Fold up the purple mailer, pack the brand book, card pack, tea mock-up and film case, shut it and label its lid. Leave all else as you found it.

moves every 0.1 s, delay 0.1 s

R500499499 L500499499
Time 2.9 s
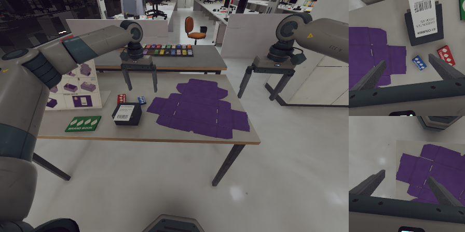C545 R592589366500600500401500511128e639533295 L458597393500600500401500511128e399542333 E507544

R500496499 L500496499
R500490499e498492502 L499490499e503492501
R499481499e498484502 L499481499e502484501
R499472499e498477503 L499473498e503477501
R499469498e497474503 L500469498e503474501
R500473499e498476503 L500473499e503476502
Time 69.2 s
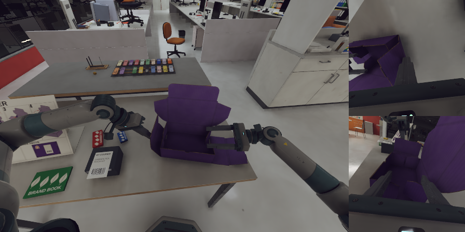C545 R541631341403522513512494599082e642619256 L473631342548586516413544522012e362583300 E507544

L531496495503497511500
L533498494501498507500
L530499495
L529499495
L528504495500500501500
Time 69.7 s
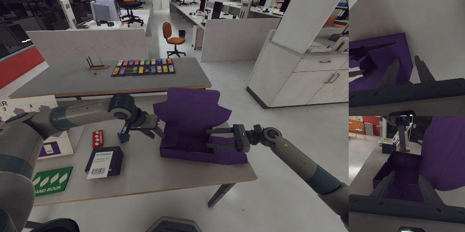C545 R541631340404523513512497599070e642619255 L483630340534592522407530520047e378586316 E507544

L519514496501499504500
L509523498501498509500
L501527499501496513500
L497527499502496516500
R500512497502499498500 L494525499502495517500e534505516
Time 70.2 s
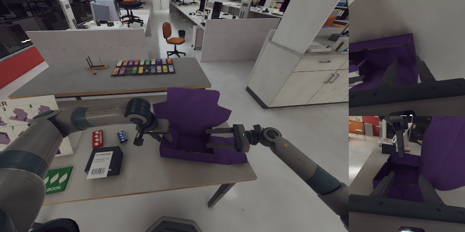C545 R540631340403523513513497599071e642619255 L490636339525594524404521518049e391590323 E507544

L492521500503495517500e532502515
L494514500502497512500
hold
L498502500
hold
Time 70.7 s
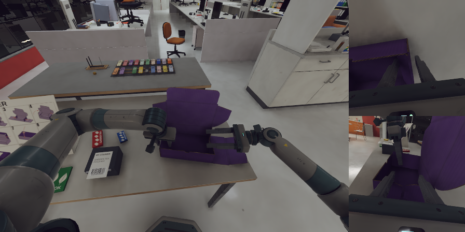C545 R540631340403522513513497599071e642619255 L488644339504596527401501513049e402591328 E507544

hold
R504504497500499498460 L497500501500499501460
R507493494498498498460 L494500501500498501500
R505477482501497497460
R497461471508496495462
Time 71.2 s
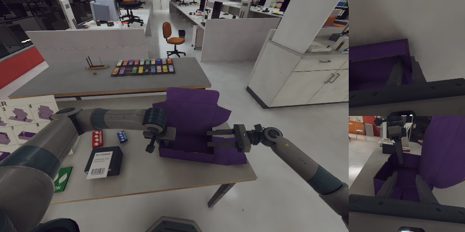C545 R542631339403523512512499599038e643618254 L487644339503596527401500512017e401591328 E507544

R489465470517493491500
R482477479524490487500
R478488489528487486500 L499500500500500500495
R476494495529486485500
R476496497530486485500
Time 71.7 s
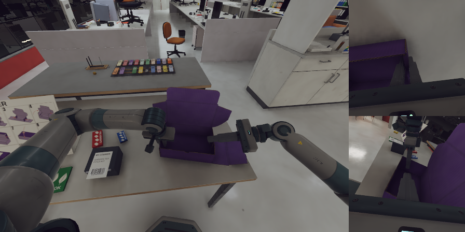C545 R537619330407535508498472596000e648610255 L486644339503596527401500512011e401591328 E507544

R476496500530486486500
R474498504529485486500
R472499510528485487500
R468501517528483487500
R466502522528482488500
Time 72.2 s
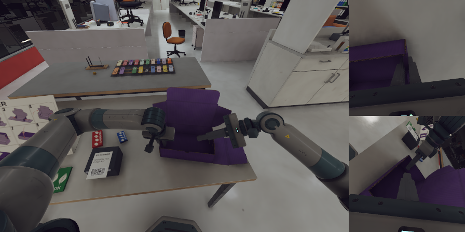C545 R525618330414551508468436570000e641610269 L486644339503596527401500512010e401591327 E507544

R463503526528481488500
R461504528527481488500
R453505529524483490500
R446507530520486492500
R441513526514490495500
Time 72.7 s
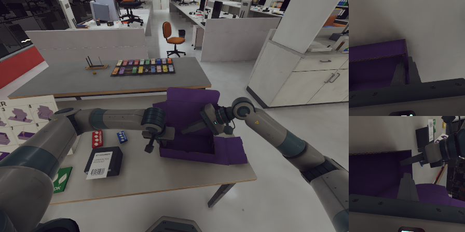C545 R508620342422562508441423524000e624609291 L486644339503596527401500512010e401591327 E507544

R443518519509494497500
R460519510
R481517504
R496516500
R501517499
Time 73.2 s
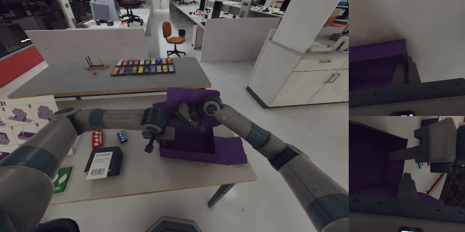C545 R487627350424565508436424507000e606612302 L486644339503596527401500512009e401591327 E507544

R501517499
R501522499
R501526499
R501530499
R500528499499500497500
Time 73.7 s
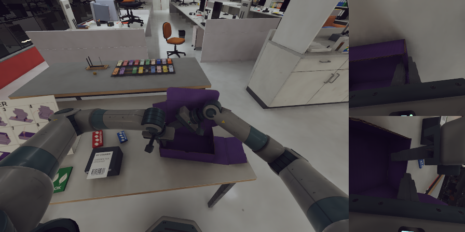C545 R487630351422562509438421507000e606615300 L486644340503596527401500511010e400592328 E507544

R500525499
R500510499
R502493499
R510481498
R520471497
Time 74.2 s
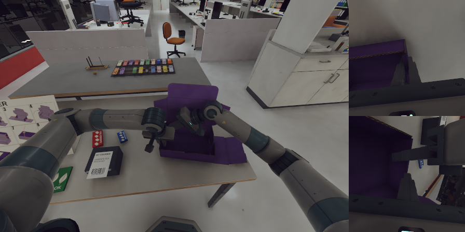C545 R488630351422562509438422507000e607615300 L486644339503596527401500511009e401591328 E507544

R533470493500500496500
R539476492500500496500
R529486494
R515494497499500498500
hold
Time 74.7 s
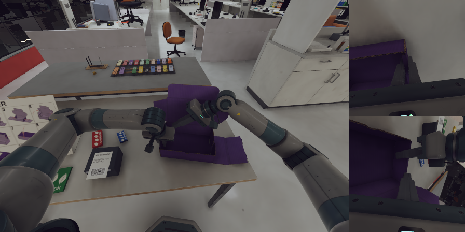C545 R500619349426566509434425507000e616606299 L486644339503596527401500511009e401591327 E507544

hold
hold
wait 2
L500499498
L499499497
hold
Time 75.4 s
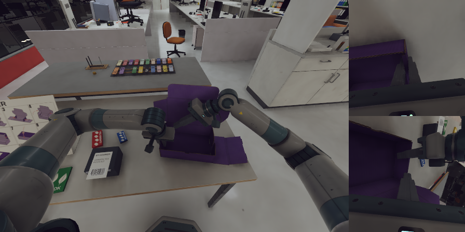C545 R501619349426567508433426508000e617605300 L486644339503596527401500511009e401591327 E507544

hold
L500499499
hold
hold
R524500491503500498500 L500499499501500500495
R549500484505500495500 L500499499501500500495
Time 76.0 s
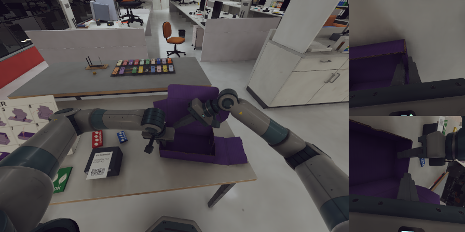C545 R501619349426567508433426508000e617605299 L486644338503596527401500511009e401591327 E507544

R567499479507501493500 L501499499500500500495
R570499478507500493500
R569500478506500493500
R569500478506500493500
R569500478506500492500 L499499499
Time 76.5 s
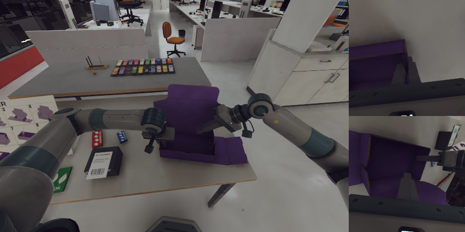C545 R531619340433573517426432501000e638600284 L486644338503596527401500512009e401591327 E507544

R569500478506500492500
R569500479505501492500
R568503479504501492500
R568510482499501491500
R567518485493500491500
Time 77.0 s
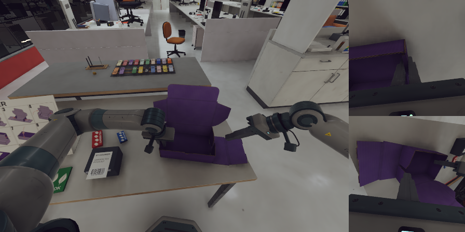C545 R563620331443578524419442496000e658588258 L486644338503596527401500511009e400591327 E507544

R567526489488501490500
R564531491486501490500
R550541492488501492500
R533549494491501494500
R516545496495501496500
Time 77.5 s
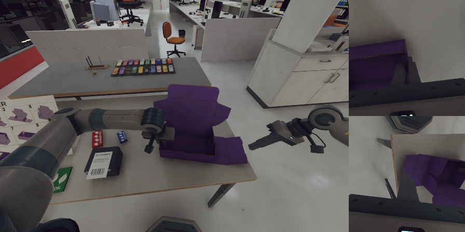C545 R591635327454588511412453506000e663581246 L486644338503596527401500512009e400591327 E507544

R502533499
R483519502500500504500
R466511503501500510500
R456507505502500515500
R455504505502499515500e492519507
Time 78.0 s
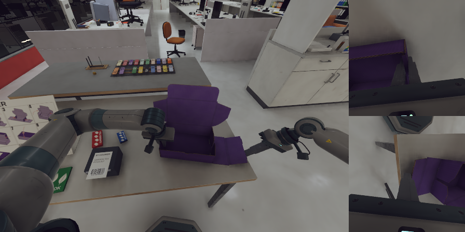C545 R586647328449586509415448508000e661587247 L486644338503596527401500511009e400591327 E507544

R464502504502500511500
R475500502
R482504499
R487506499
R488503498501499499500
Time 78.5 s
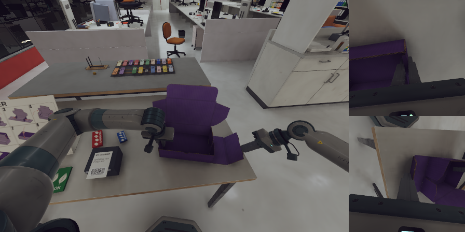C545 R576646330439578510422438506000e659591249 L485644339502596527401499511009e400591328 E507544

R487497499503499498500
R483488499506500495500
R480478500509501491500
R476471502512501490500
R471470503512501491500
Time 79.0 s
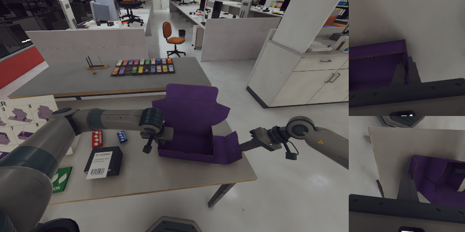C545 R574641329448584515415447504000e659590251 L484643339502596529401499512009e399591327 E507544

R468475504511501494500
R472478503509501495500
R480485502
hold
hold
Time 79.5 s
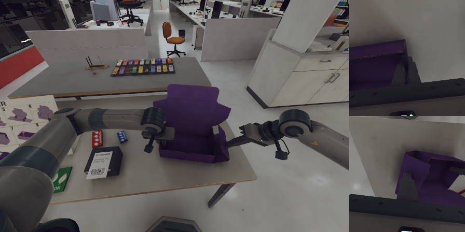C545 R562631331456586526411455498000e656590259 L486644338503596527401500512009e401591327 E507544

hold
R513508496498500503500
R526516494494500506500
R530522493490499510500
R523524494488499513500 L501499499501499500500
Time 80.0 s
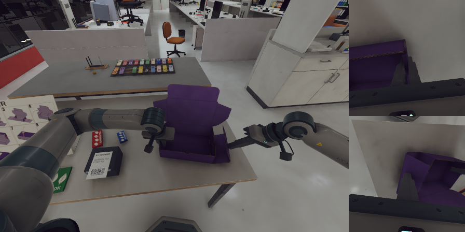C545 R568635330452585522413450500000e658589255 L486644338503596526401500512009e401591327 E507544

R517529496489499512500 L500499500
R514532498492499509500
R506525498495499505500
R498514499498500502500
R495505500
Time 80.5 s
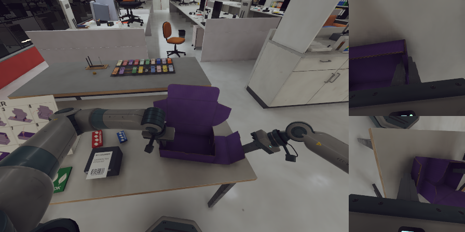C545 R574647329439578510422438506000e659592249 L486644338503596527401500511009e400591327 E507544

R495500500
R495495500502500499500
R493489500504500499500
R490481501506500495500
R488475501508501491500
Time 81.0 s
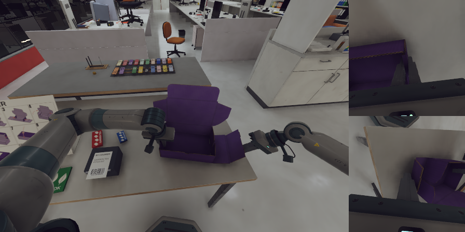C545 R572646329440579512421439505000e659592249 L486644338503596527401500511009e401591327 E507544

R484472501509501489500
R481472502509502489500
R477474502508501491500
R476477503507501493500
R482485501
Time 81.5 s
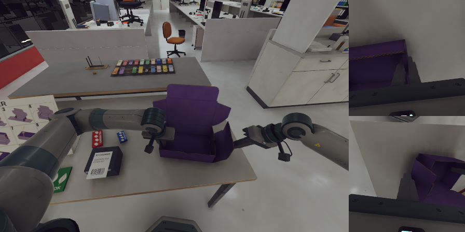C545 R565634330453585524412452500000e658590255 L486644338503596527401500511009e401591327 E507544

R490493500502500498500
R497498499
hold
hold
R497497502501501494540
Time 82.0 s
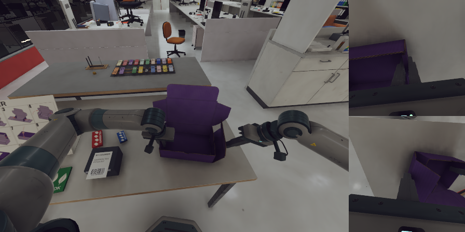C545 R561632330456586527411455499000e656591260 L486644338503596527401500511009e401591327 E507544

R494495504502502489540
R482494505501503487537
R471495505500503489500
R467496503500502493500
R469497502
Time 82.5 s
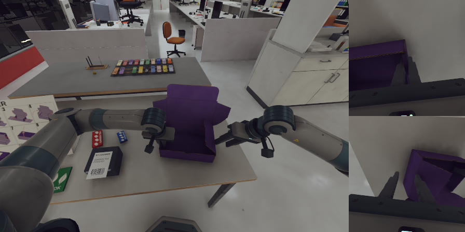C545 R555630332470591529405468501047e648593273 L486644338502596527401499511009e401591327 E507544

R471499501
R473503501500500499500
R482513501499502495500
R491522500499503491500
R498526498498504487500
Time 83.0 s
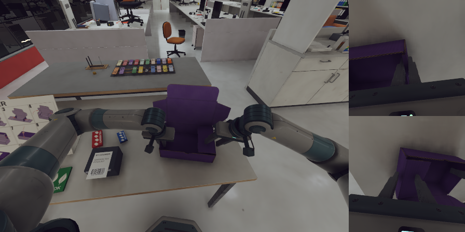C545 R544632333475592529404473503048e637597286 L486644338503596527401500511009e401591327 E507544

R502526497498504484500
R505523497498505483500e477497525
R507520497498505483500e481490525
R506512498e488489517
R503505499499501494500
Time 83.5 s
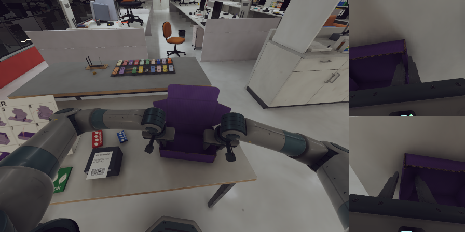C545 R546643332500596528401497510049e627599296 L486644338503596527401500511009e401591327 E507544

R502501499
hold
hold
R504499499501500500460e505496498 L500499499501500500517
R507499498501501500460e508493497 L500496499
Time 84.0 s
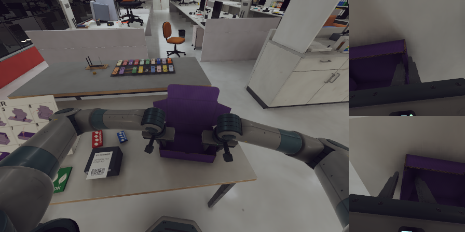C545 R546644332502596527401500511048e626597298 L486644338503596527401500511009e401591327 E507544

R508499498501501499473e508492498 L499478498e501479509
L500457496e502451517
R500499499500500500500 L499443495e503437519
L499443494e503439515
R499499499500500500496 L499461494500500500500e501457509
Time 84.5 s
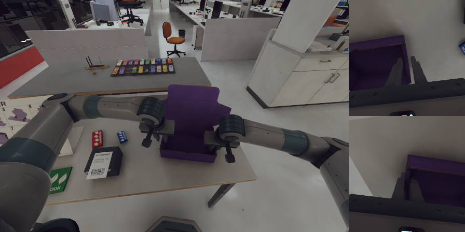C545 R548644332503596528401500511012e628595297 L486629337503596528401500511026e401578332 E507544

L500481497
R500499500500500500504
R500499500
hold
L500500499500500501474
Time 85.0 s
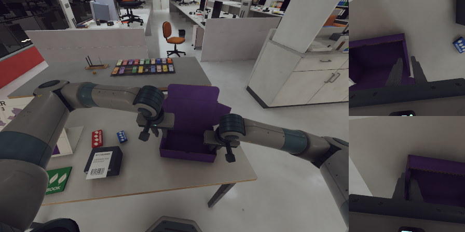C545 R548643332503596528401500511010e628594297 L486621336503596528401500511026e402566334 E507544

L500503500494500505500
L499507502487499510500e516483508
L499510505482498514500e526477511
L499510505481498515500e529474511
Re501500499 L499512503486499511500e523485507
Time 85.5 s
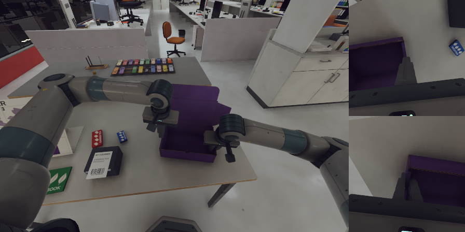C545 R548643332503596528401500511010e628595297 L486625338490599512401489511000e407562337 E507544

L499516501493499506500
L499520500
L499519500
L499518500
L499522500
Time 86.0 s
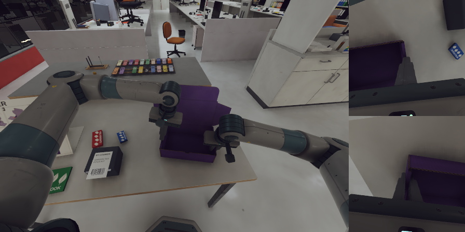C545 R549644332503596528401500512009e628595298 L486631339482598502402482511000e413560339 E507544

L499524500
hold
L498511499
L499496499500500498500
L509485500500500489500
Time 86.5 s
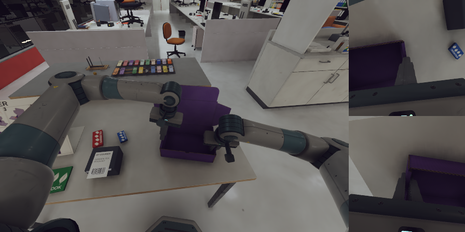C545 R549644333503596528401500512009e628595298 L486631340482598502402482511000e413561340 E507544

L524476501501501477500
L536471501501501469500
L541472502500501466500e465521485
L549477504499501465500e473529486
L556484505497501465500
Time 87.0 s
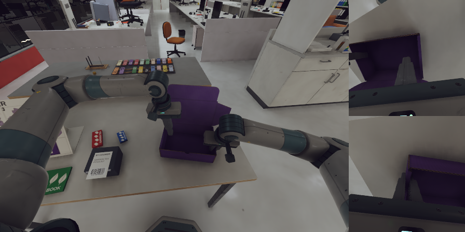C545 R549644332503596527401500511009e628595297 L499621340520598502403519512000e403563335 E507544

L565491506495501466500
L571497507493501468500
L574502506493501471500
L574506505494501473500
L570513501496500479500e536544498
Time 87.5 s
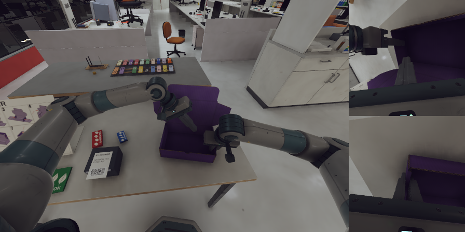C545 R549644332503596527401500511009e628595297 L529619343563577494424564510000e403581332 E507544

L564520497498500485500e540537499
L546521495
L524519496500499496500
L507516498
L500516499
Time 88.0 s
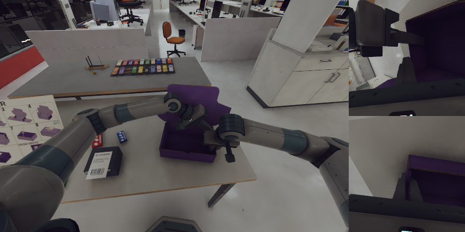C545 R548644332503596527401500511009e627595297 L550627343576565492436576508000e417596331 E507544

L499517499
L499522499
L499526499
L499529499
L500528499
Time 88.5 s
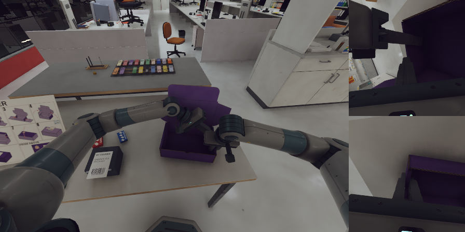C545 R549644333503596528401500512010e628595298 L551630344578562492439579507000e417600330 E507544

L500526499
L500513499
L500496499
L493483500
L483472501
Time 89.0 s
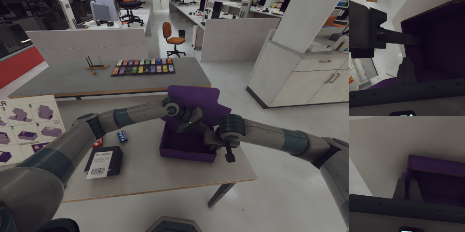C545 R549644332503596528401500512009e628595297 L550630344577563491437578507000e416600329 E507544

L469469502501500503500
L460475502501500504500e470475500
L467484502501501504500
R499499499 L482492501
hold
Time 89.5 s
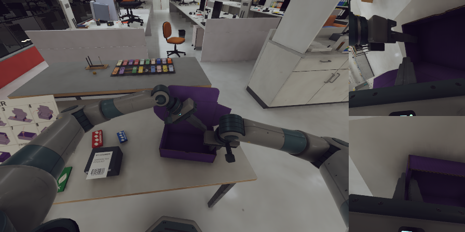C545 R549644332503596528401500511009e628595297 L537619345574567492434574508000e407590330 E507544

hold
hold
R500499499500500500517 L477486493501500508500
R500495499 L455473487502499516500
R499476497e504472511 L439463484503499521500
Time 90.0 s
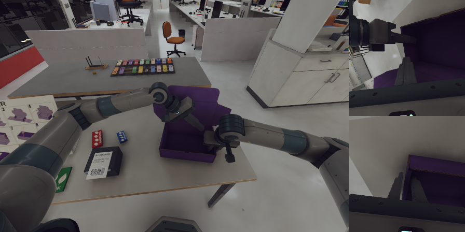C545 R548644332503596527401500511026e628595297 L532617343570571492429570509000e405588330 E507544

R499454494e506443520 L435462482502500523500
R500439493e508423522 L435461483502500523500
R503435491498499500500e508421515 L435460484502500522500
R509436488496500500500e511427505 L436458485502500520500
R516437484493500501500e516439493 L437456486501501519500
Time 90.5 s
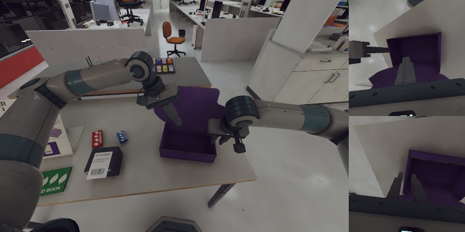C545 R549622329503596527401500511026e630571304 L504599336543590497410543510000e395563331 E507544

R521439482492500501500 L438455487501501518500
R524440481491500501500 L438455488501501517500
R524441481491500501500e520452477 L438455488502500517500
R524440482490500501500e519451475 L437455488502500517500
R524440482490500501500e516456475 L437454487501501517500
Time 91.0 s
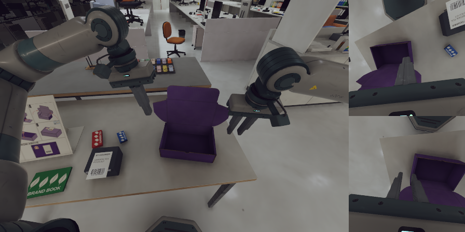C545 R559594322501599516401500511026e638547298 L475579331518598499402518511000e384542325 E507544

R524440481490501501500e514457473 L441456488501501516500e480457476
R524441481491501501500e512455470 L460470491500500511500e487466481
R523443482492500501500e509457471 L480485495500500506500
R516461487494500500500e505472481
Re501488493 L499499500
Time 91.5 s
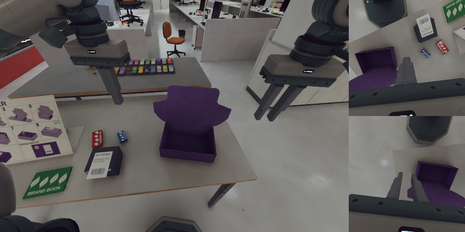C545 R570568315500600502401499511026e645526285 L457566327501600500401501511000e377527317 E507544

R502496499
L500499499
hold
hold
hold
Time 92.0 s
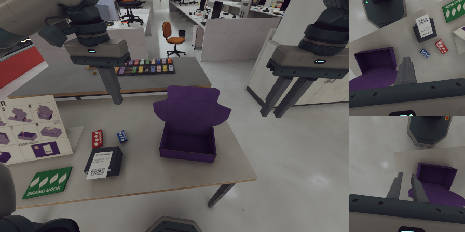C545 R571565314500600500401500512026e646522283 L456565327500600500401500512000e377527316 E507544

hold
hold
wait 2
E509501
E532504
E564507
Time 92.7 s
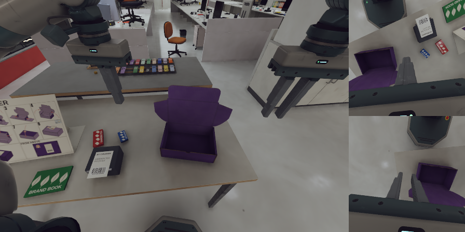C545 R572565313500600500401500514026e647522280 L459565328500600500401500514000e379527319 E508545

E590510
R499499498 E600511
E588510
E559507
hold
